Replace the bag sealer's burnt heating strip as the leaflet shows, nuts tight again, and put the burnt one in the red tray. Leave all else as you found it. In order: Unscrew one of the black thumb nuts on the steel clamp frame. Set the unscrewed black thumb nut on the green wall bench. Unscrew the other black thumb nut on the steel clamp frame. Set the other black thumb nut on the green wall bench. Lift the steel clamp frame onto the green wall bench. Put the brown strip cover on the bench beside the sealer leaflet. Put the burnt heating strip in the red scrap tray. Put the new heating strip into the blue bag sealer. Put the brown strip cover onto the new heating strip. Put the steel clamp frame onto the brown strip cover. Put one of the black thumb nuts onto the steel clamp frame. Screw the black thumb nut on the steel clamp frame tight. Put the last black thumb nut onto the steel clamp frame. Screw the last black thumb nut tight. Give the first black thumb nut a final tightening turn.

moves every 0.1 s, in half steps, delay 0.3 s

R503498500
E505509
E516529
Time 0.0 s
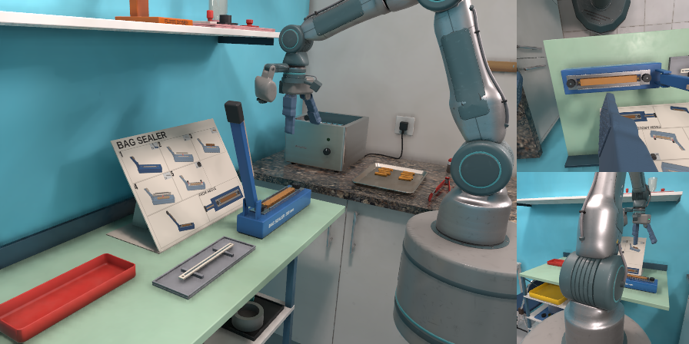C516 R523555551501600501422501438090e599460503

E526548
E528551
E520536
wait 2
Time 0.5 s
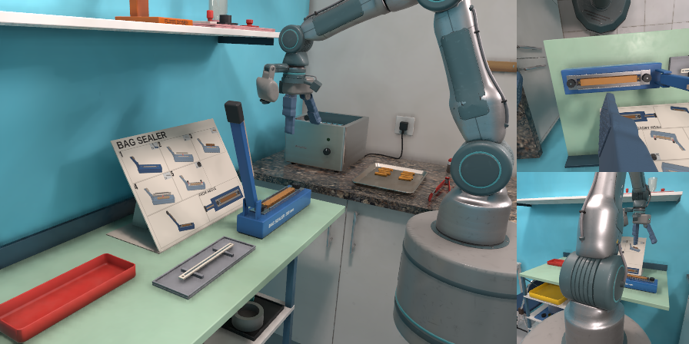C516 R523555551501600500422501438090e599460503

hold
hold
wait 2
B499501499
B497506493
B493514484
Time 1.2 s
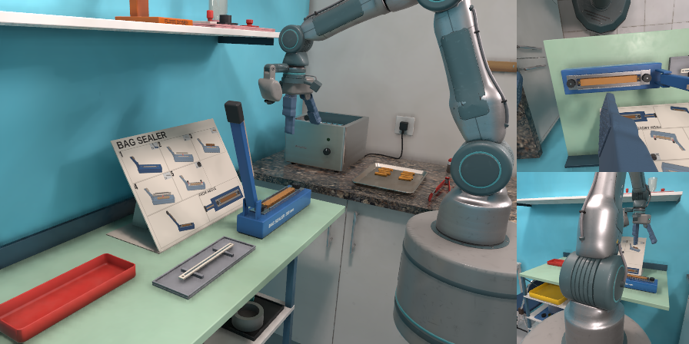C516 R523555551501600500422501438090e599460503

B488524474
B483533464
B480541455
B477548447
B474554441
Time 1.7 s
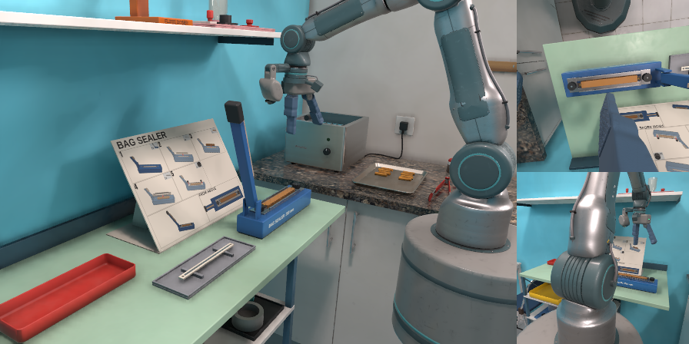C516 R524555550501600500418501442090e597460498

R499498497 B472558437
B472561433
B471563431
B471563432
B471561434
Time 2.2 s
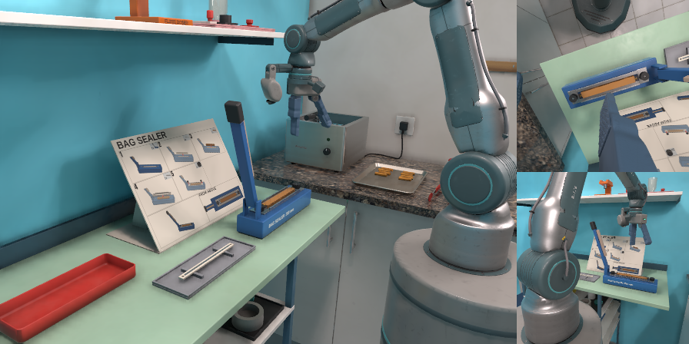C516 R527555544501600500408501460090e588460480

B473558436
B475554441
B477548448
B480541455
B484533464
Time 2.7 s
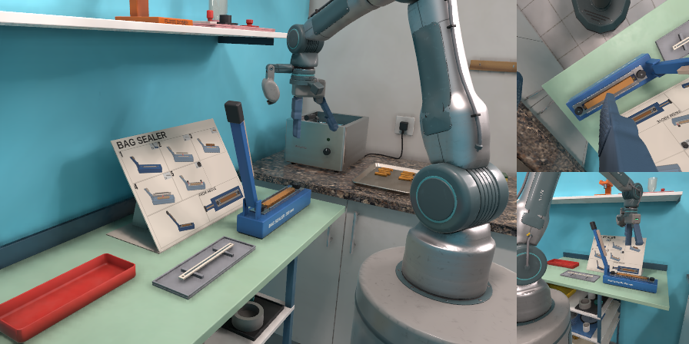C516 R528555537501600500401501484090e572460460

B488524473
B492514484
B497506493
hold
hold
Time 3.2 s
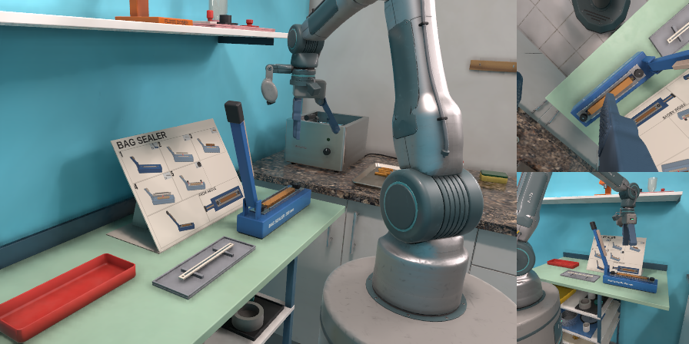C516 R528555534501600500400501498090e559460450

hold
hold
hold
hold
R500510504500506500460
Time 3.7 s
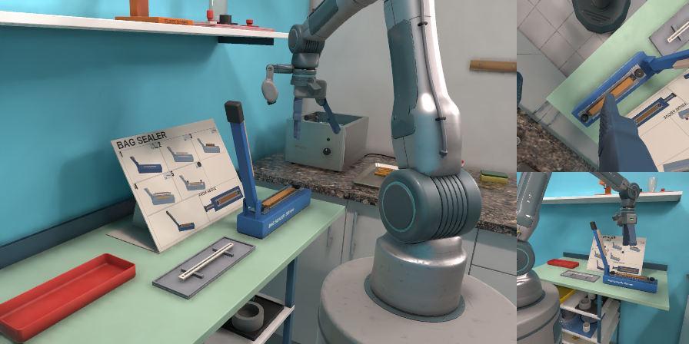C516 R528555534501600500400501498090e558460449

R496522510500512500460
R492532516500518500460
R491536520500522500462
R490546525500526502500
R487556530500530502500
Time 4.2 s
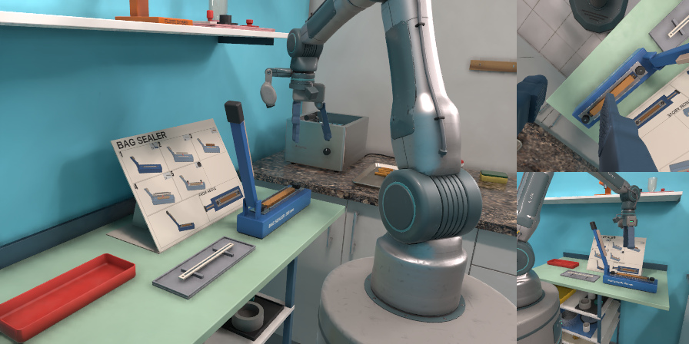C516 R527558535501600500400501503069e558461451

R487564534502534500500
R486564536502536500500
R488556529502532501500
R490546525501526502500
R493536518501522502500
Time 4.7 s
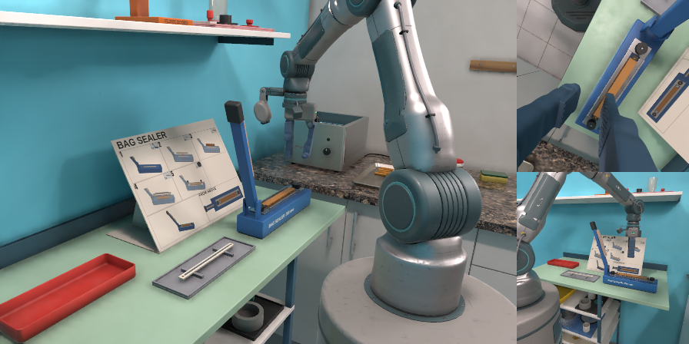C516 R523573544501600499405501531031e553466463

R495530516503518501500
R498516508
hold
R502496496500500500500
R502496496
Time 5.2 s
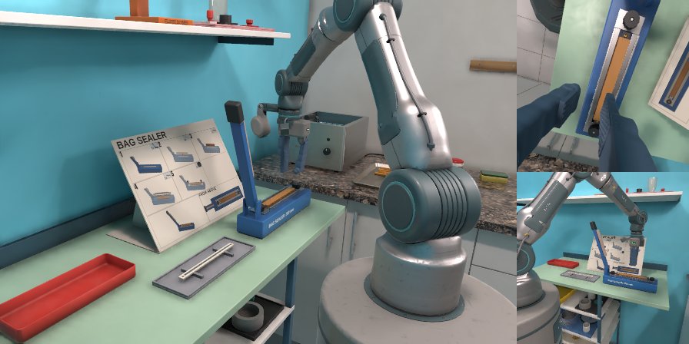C516 R521585550500600500414500551031e550473472

hold
hold
hold
R503496498
R504494495
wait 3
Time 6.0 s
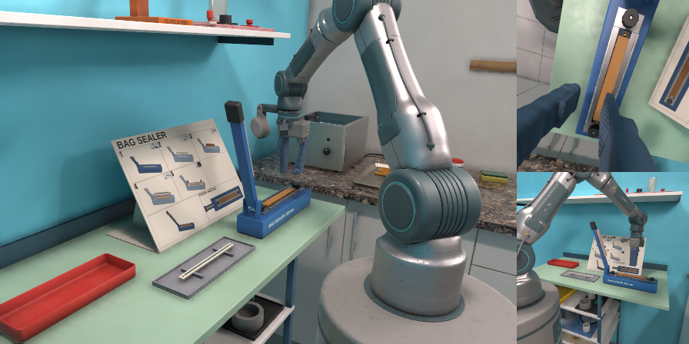C516 R520585550500600500414500551031e550473473

R506502510501508502500
R511506522502514503500
R515512531502520503500
R516514535502522503500
R519516546504528505500
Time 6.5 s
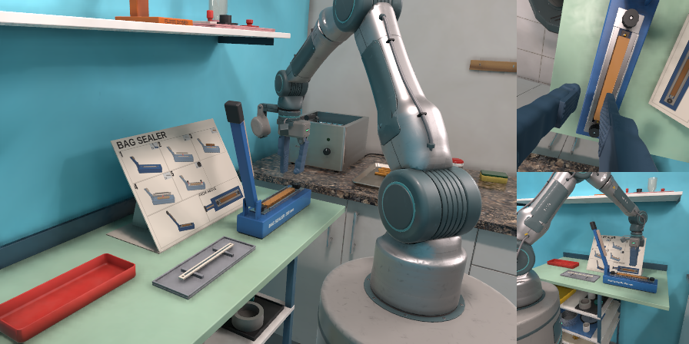C516 R521585551500600500415500553031e550473473

R524520555507534505500
R526524562508540506500
R526524562509540506500
R525520555507534504500
R519516546506528502500
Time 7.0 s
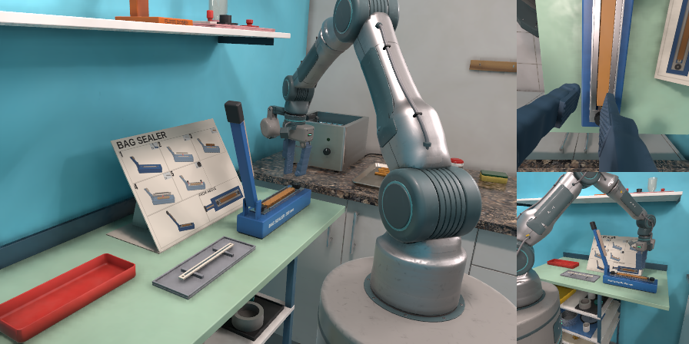C516 R525590562497600503430495571031e551479480

R515512536505524503500
R513510530505520503500
R510504516
R505500504
hold
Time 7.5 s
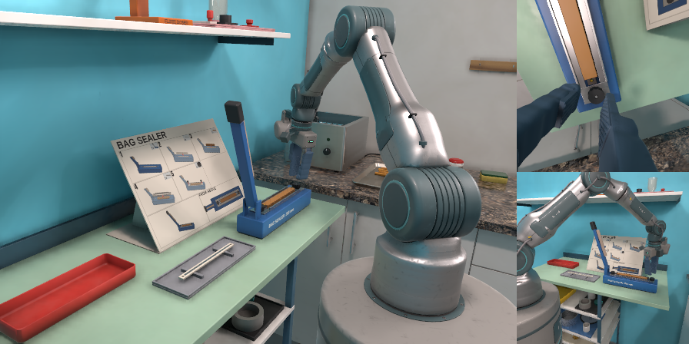C516 R530595576495599509455489588031e553486488

hold
R499508497
R499520497500502500500
R500524496
R501520498
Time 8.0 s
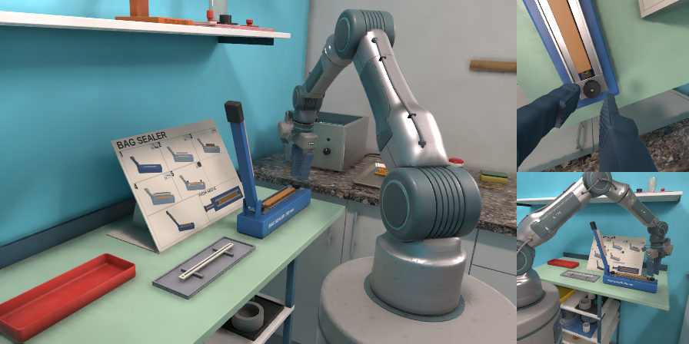C516 R532596579495599511459487590031e554487490

R501516498
R502516496501500498497
R502510495
R502504495500500500500
hold
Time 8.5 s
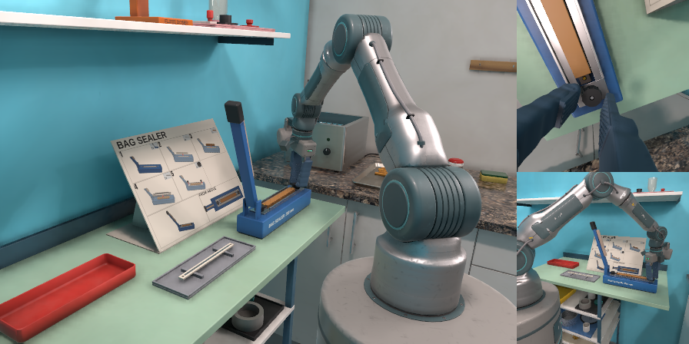C516 R531602579495599511459488591031e553489492

hold
R501498498500500500487
hold
R501498498
hold
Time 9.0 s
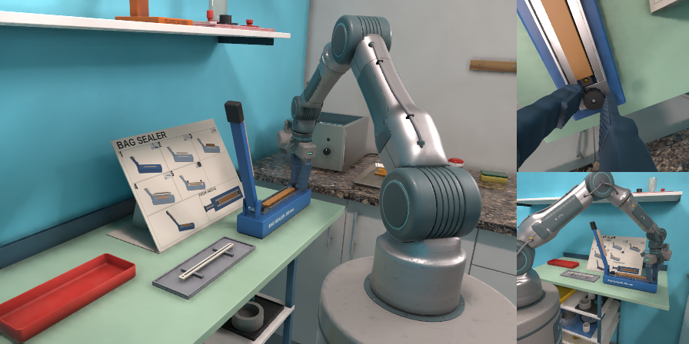C516 R531604578495599511459488591025e553490492

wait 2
R496498498500468500500
R493498497500434500500
R491498495500420500500
R492498494500420500500
R493498493500426500500
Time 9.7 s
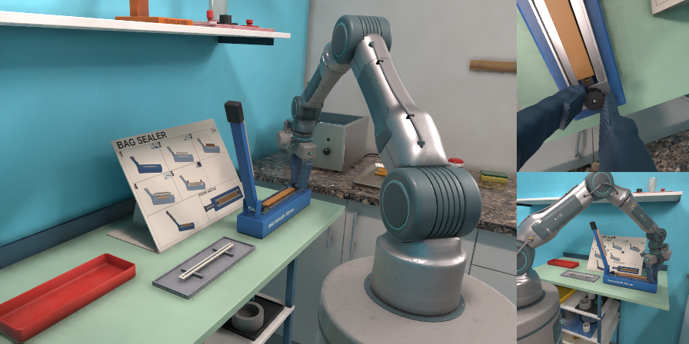C516 R531604578494599511452488587024e553490492

R494498492501436502500
R497498495501462502500
hold
R499498498500498500500
hold
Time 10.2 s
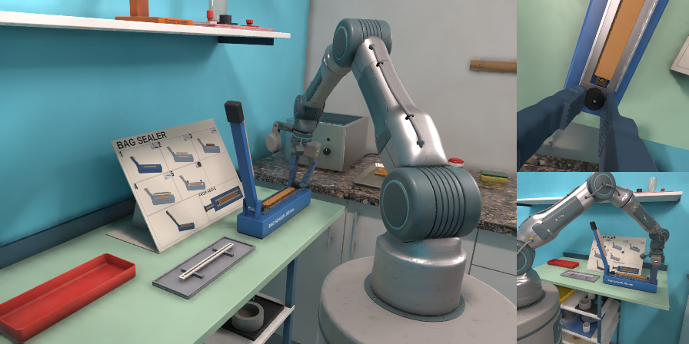C516 R529604577489599505410488542024e554492494

hold
R499498498500500500510
R499498498500500500504
hold
hold
hold
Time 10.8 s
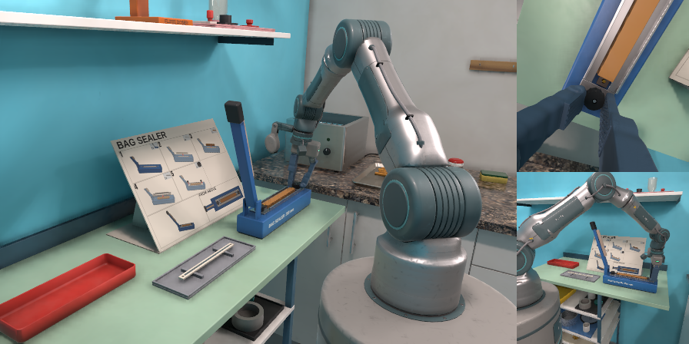C516 R529604577489599504406488532024e554492494

hold
R501496497500498500500
R499490492500484494500
R499486485498466488506
R497488484499434490500
R499494484499406496500
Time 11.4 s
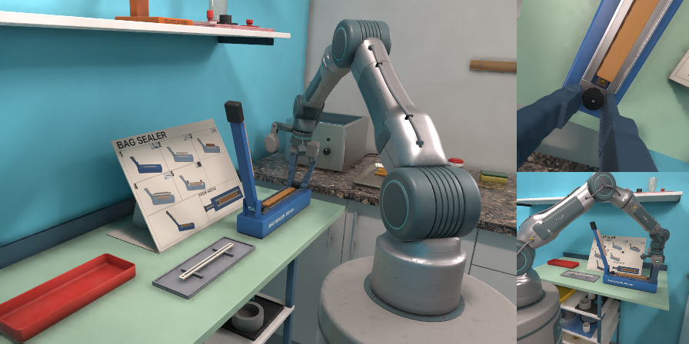C516 R529604577489599503405489530028e554492494

R503498486500392498500
R508498485500390500500
R509496486500390500500
R509496489502398501500
R494498503501436501500
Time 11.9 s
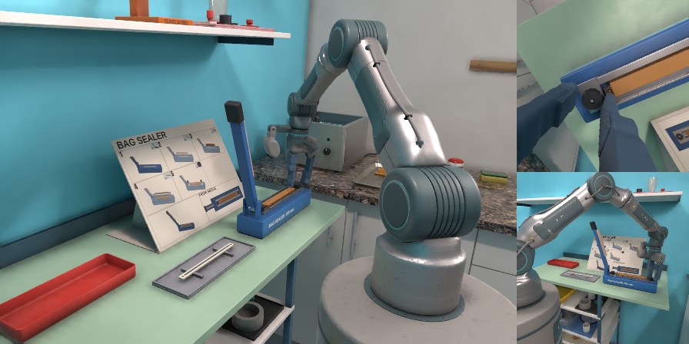C516 R528603573495600498410495457034e552492493

R485498514500476500500
R499498506
R523496491
R537496480
R536496479
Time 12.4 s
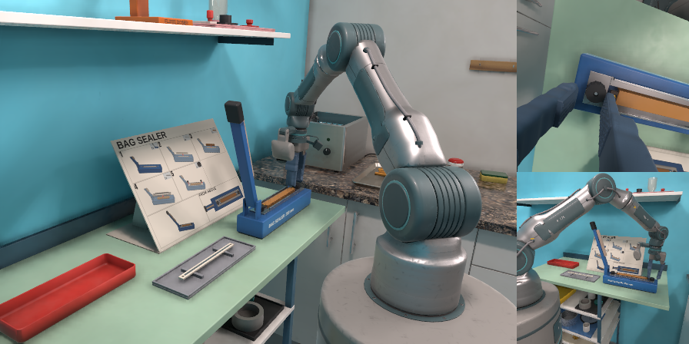C516 R528603573497600496449495414034e551494494

R509496488
R479496503
R465498516
R475498520
R501498506
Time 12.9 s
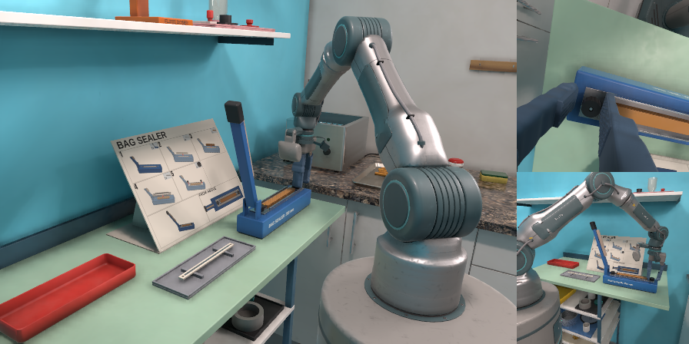C516 R532602570497600496449495414034e553491493

R525496492
R537496480
R534496479
R509498488
R480498502
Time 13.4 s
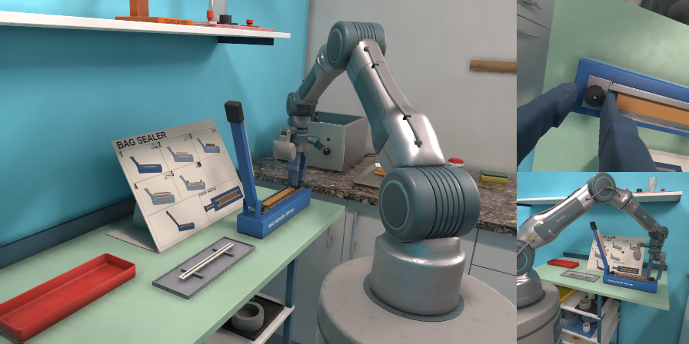C516 R529603573497600495449495414034e551493494

R467498515
R475496520
R500498507
R525496492
R537496480
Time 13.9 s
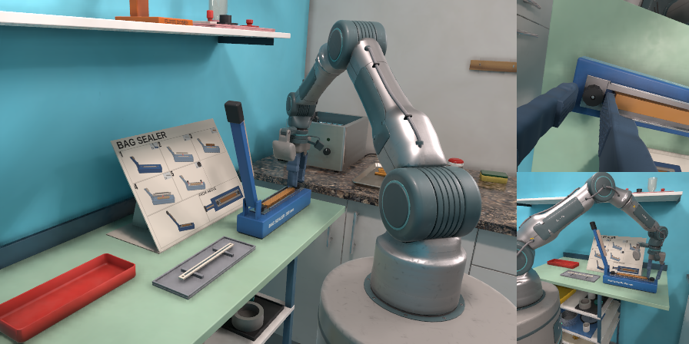C516 R528603573497600496449495414034e551492494

R534496479
R510496489
R480498502
R467498515
R475498520
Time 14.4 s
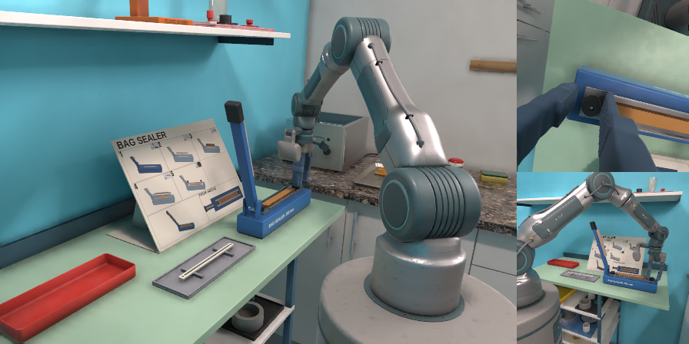C516 R533602570497600496449495414034e553491493

R501498506
R524496490
R537496480
R534496479
R510496489
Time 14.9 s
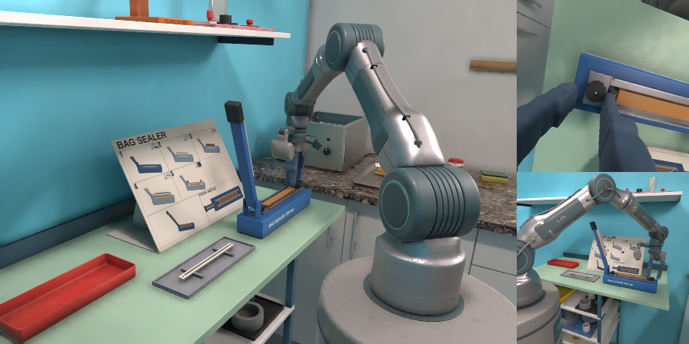C516 R528603573497600495449495414034e551494495

R480498502
R467498515
R473498521
R500498507
R524496490
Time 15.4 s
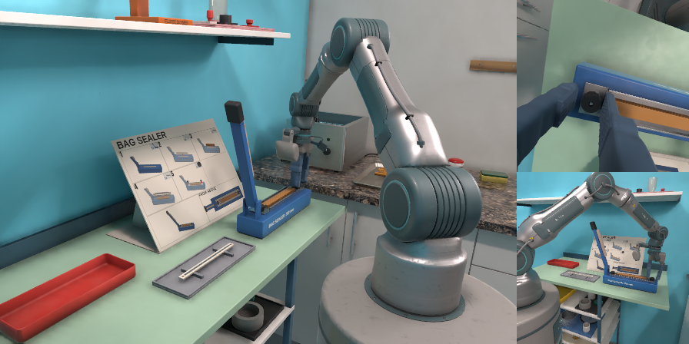C516 R531602571497600496449495414034e552491493

R539496479
R534496479
R508496490
R480498502
R467498515
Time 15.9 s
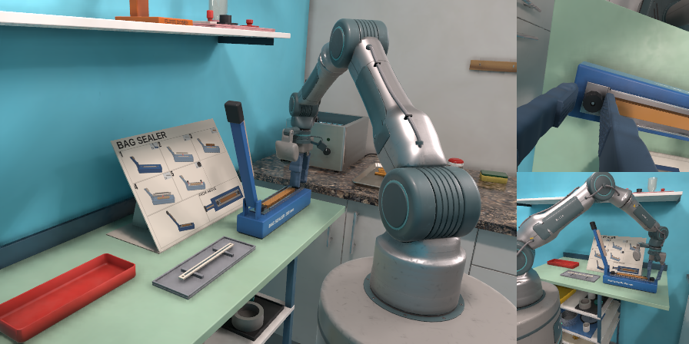C516 R532602571497600496449495414034e552492493

R474498518
R500498507
R525496492
R539496479
R534496479
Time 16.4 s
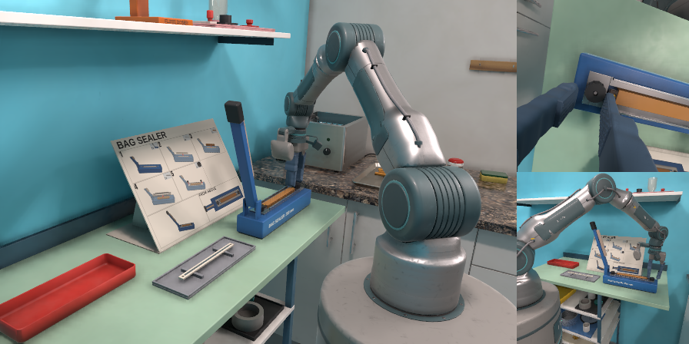C516 R527603574497600495449495414034e551494494

R508496490
R480498502
R467498515
R475498520
R500498507
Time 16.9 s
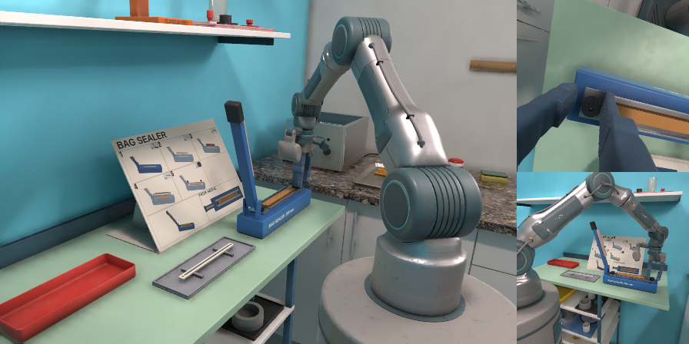C516 R532602571497600496449495414034e553491493

R524496490
R539496479
R534496479
R508496490
R481496500
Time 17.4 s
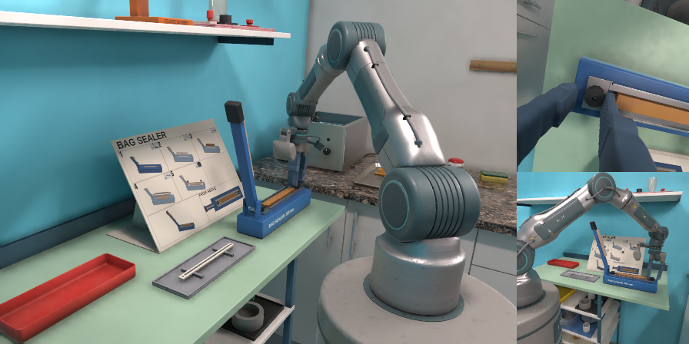C516 R529603573497600495449495414034e551493494

R478498502
hold
hold
hold
R492496510
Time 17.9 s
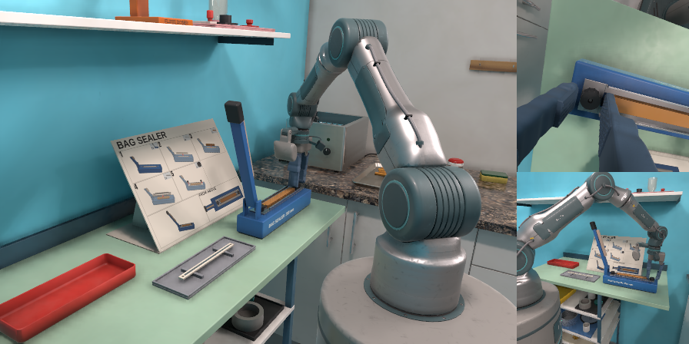C516 R529602571497600496449495414034e552491493

R484496519
R499498510
R524498493
R537496480
R534496479
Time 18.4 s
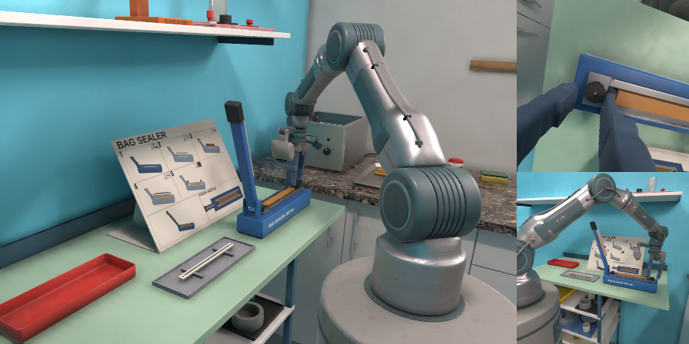C516 R528602573497600495449495414034e551494494

R507496489
R480498502
R467498515
R475498520
R500496507
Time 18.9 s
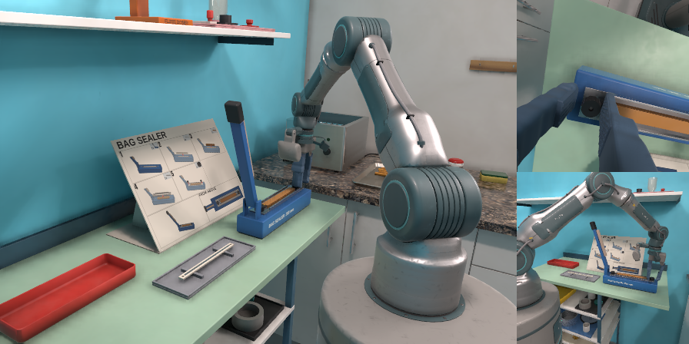C516 R532602570497600496449495414034e553491493

R525496492
R539496479
R536496478
R509496488
R480496502
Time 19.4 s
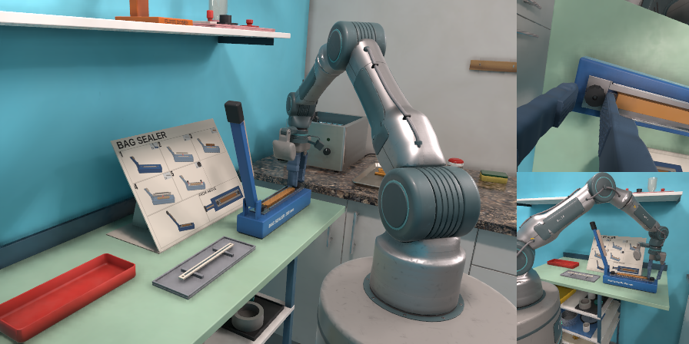C516 R530602572497600495449495414034e551493494

R467498515
R475498520
R500498507
R525496492
R537496480
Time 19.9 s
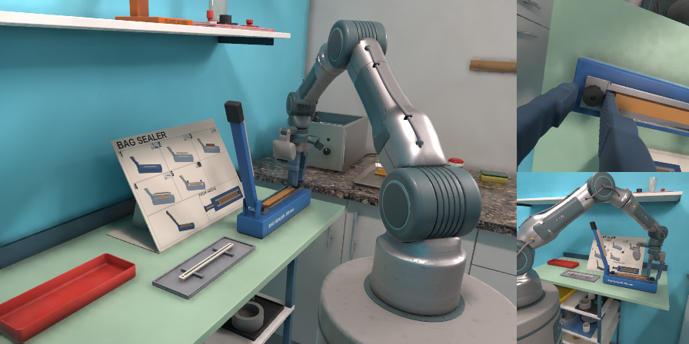C516 R528602573497600496449495414034e551492494

R536496478
R510496489
R480496502
R467498515
R475498520
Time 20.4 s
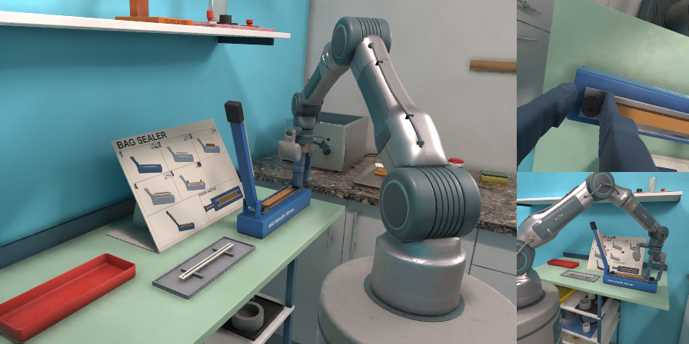C516 R533602570497600496449495414034e553491493

R500498507
R523496491
R537496480
R536496478
R509496488
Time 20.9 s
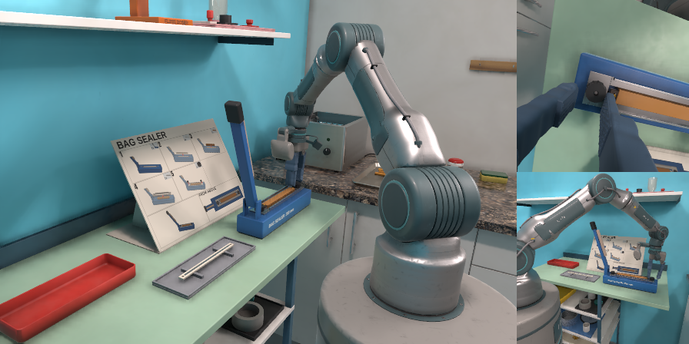C516 R528602573497600495449495414034e551494494

R480496502
R467498515
R475498520
R500498507
R525496492
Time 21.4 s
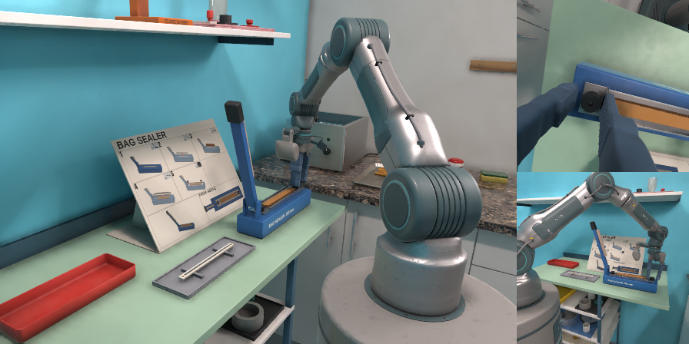C516 R530602571497600496449495414034e552491493

R539496479
R534496479
R508496490
R480496502
R467498515
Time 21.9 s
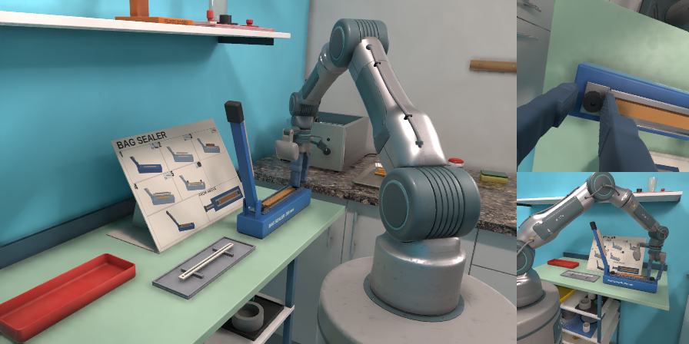C516 R532602571497600496449495414034e552492493

R474498518
R500498507
R525496492
R539496479
R536496478
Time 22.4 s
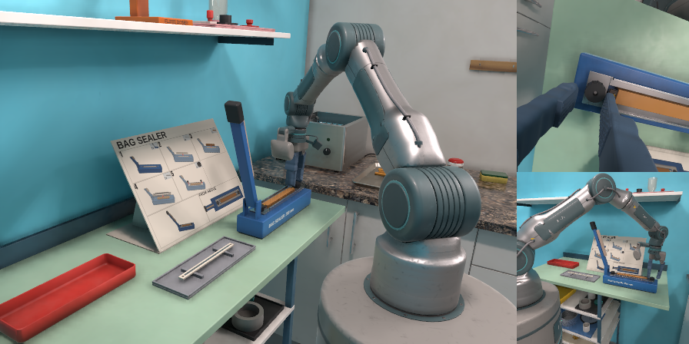C516 R527602574497600495449495414034e551494494

R508496490
R480498502
R467498515
R475498520
R500498507
